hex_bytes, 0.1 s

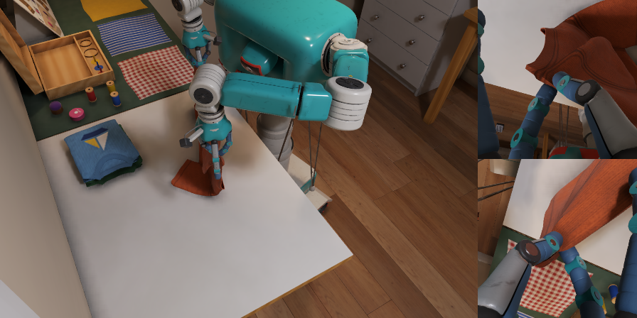R -114 767 1049, 11 99 2, -98 11 -15, 0, tips 0 -3 125, 75 0 122, 0 11 126, -83 0 119. L -53 766 678, 5 100 1, -100 5 -7, 0, tips 0 4 125, 76 0 122, 0 -10 125, -75 0 122. Base. Camera 982, 0 76 65, 100 0 0

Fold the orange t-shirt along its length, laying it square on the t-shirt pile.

800800800800800800FFF800800800800800800800800800800800800800800800800800800FFF800800800800800800800800800800800800800800800
